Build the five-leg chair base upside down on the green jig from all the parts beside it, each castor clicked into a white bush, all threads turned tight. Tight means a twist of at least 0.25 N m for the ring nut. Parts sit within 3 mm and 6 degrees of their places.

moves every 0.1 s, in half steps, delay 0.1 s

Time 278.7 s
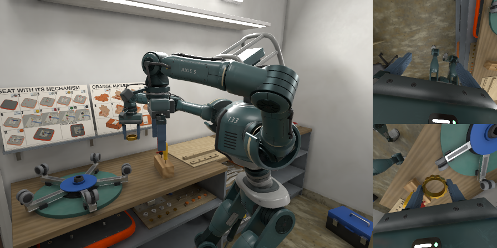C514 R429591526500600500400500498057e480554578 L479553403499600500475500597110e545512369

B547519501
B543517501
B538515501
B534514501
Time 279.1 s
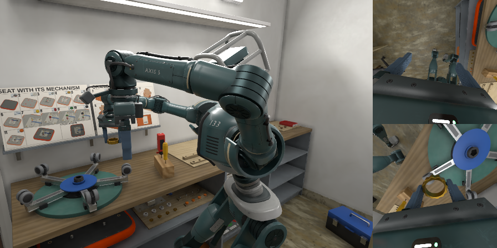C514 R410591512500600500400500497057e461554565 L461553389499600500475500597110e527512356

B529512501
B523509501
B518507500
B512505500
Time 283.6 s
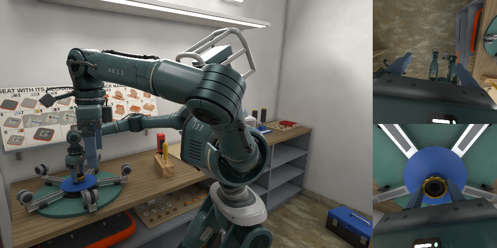C514 R368637505499600500492500400057e437572535 L447553378499600500474500597110e514512345

R500508500
R500504500501506498500
R500504500501544498500e499498496
R500504500500588500500
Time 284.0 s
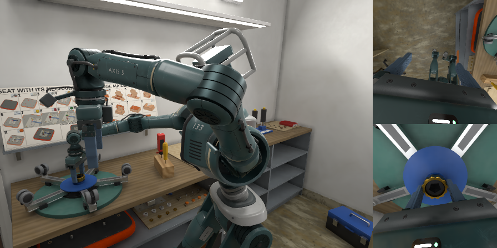C514 R368637506500600500486500401057e437573535 L447553378499600500474500597110e514512345

R500504500502606501500
R500504500502610501500e502496501
R500504500502610501500
R502504501500608500500
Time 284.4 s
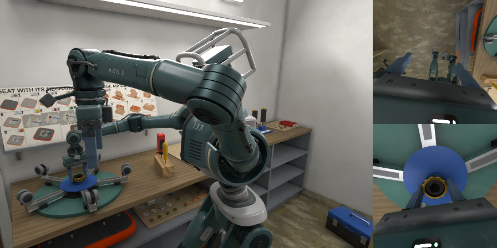C514 R368637505500600500414500450057e437572534 L447553378499600500474500597110e514512345

R502504501500608500500
R502504501500610500500
R502504501500610500500e498498499
R502504501502610501500
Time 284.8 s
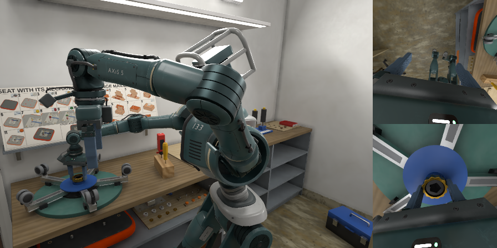C514 R368638505500600500402500519057e437573534 L447553378499600500474500597110e514512345

R502504501502608501500
R502504501500610500500
R504502501500610500500
R504502501502610501500e503496505
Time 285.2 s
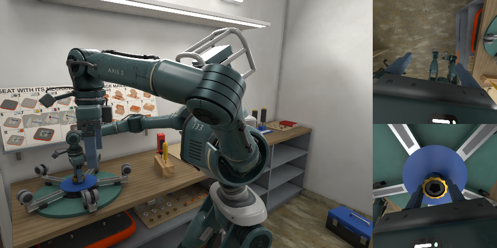C514 R368638505500600499448500585057e437573534 L447553378499600500474500597110e514512345

R504502501502608501500
R504502501502608501500
R504502501502610501500
R504502499502608499500
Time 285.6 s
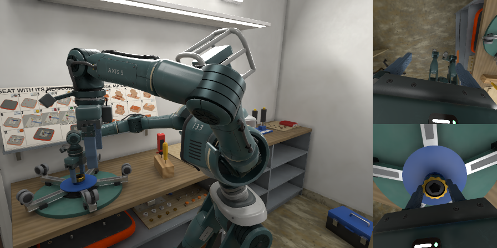C514 R368638506499600499527501596057e437573535 L447553378499600500474500597110e514512345

R504502499501610498500e499498498
R504502499501610498500
R502502499501608498500
R502502499500608500500
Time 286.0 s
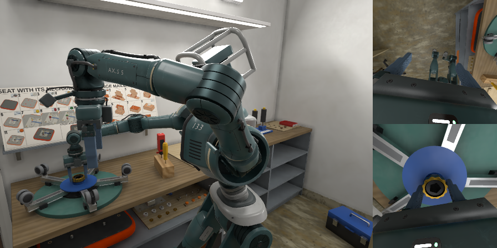C514 R368638506499600500590501544057e437573535 L447553378499600500474500597110e514511345

R502502499500608500500e499496502
R502502499500610500500
R502502499500608500500
R502502499500600500500
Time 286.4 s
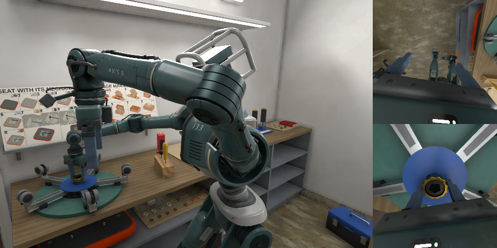C514 R368638506500600500593500464057e437573535 L447553378499600500474500597110e514512345

R501502498500562500500
hold
hold
R501500498500500500500
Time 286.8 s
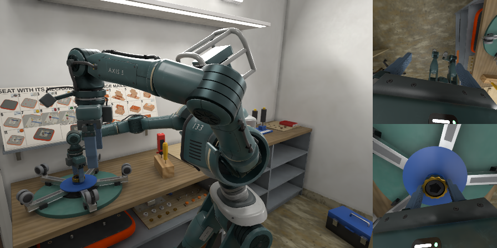C514 R368638506500600500573500432057e437574535 L447553378499600500474500597110e514512345

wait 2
R501502498500500500511
hold
R500498500
hold
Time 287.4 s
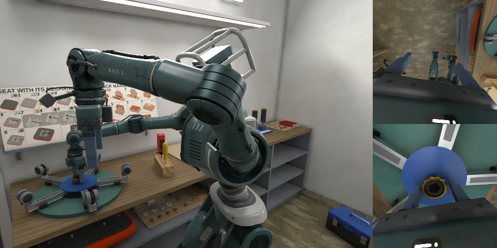C514 R368638505500600500573500432068e437574534 L447553378499600500474500597110e514512345

R499498502500492500500
R499500502500454500500
R500500500500412500500
R500500500500394500500e498494499
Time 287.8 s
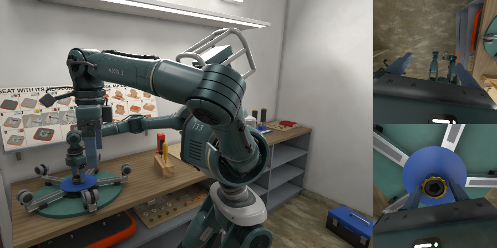C514 R368638506500600500582500443068e437574535 L447553378499600500474500597110e514512345

R500500500501392498500
R500500500500390500500
R501502498500390500500
R499500502500390500500
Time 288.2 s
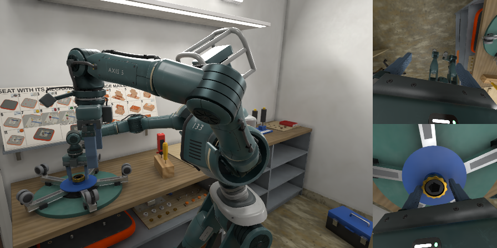C514 R368638505500600500598500522068e437574535 L447553378499600500474500597110e514511345

R500500500501390498500e499494498
R500500500501390498500
R500500500498392499500
R500500500498390499500
